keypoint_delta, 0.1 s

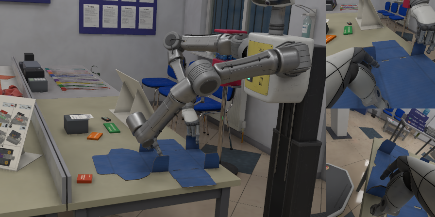R 187 613 1840, 14 99 1, 10 0 -99, 45, tips 12 9 134, 17 93 136, 7 47 80, -11 43 71. L 12 619 1666, 55 82 16, 31 -3 -95, 72, tips 9 10 133, 17 -109 135, 7 -47 80, -11 -43 71. Base. Camera 667, 1 25 97, 100 -5 0

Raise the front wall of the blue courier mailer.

R501500500501500495500500504t501503500i500497500m500500500r500500499 L498527497502497507505496499t499500500i500496499m500500500r500500500 B500500500
